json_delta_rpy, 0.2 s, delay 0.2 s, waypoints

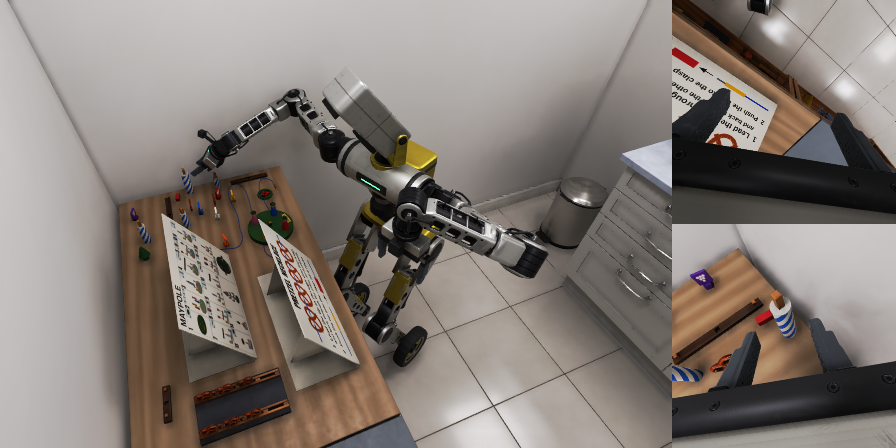R 331 -687 129, 47 -60 -64, -78 -62 1, 55. L 299 260 314, 0 0 -100, 0 100 0, 110. Base. Camera 889 607 1147, -50 -49 -72, -69 72 -1

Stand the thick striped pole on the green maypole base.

{"right": {"position": {"x": 23.6, "y": -26.1, "z": -27.9}, "rotation": {"roll": 0.0, "pitch": 0.0, "yaw": 0.1}}, "left": {"position": {"x": 0.4, "y": -0.9, "z": -0.2}}, "base": {"forward": -0.4, "left": 0.0, "turn_left": 0.0}}
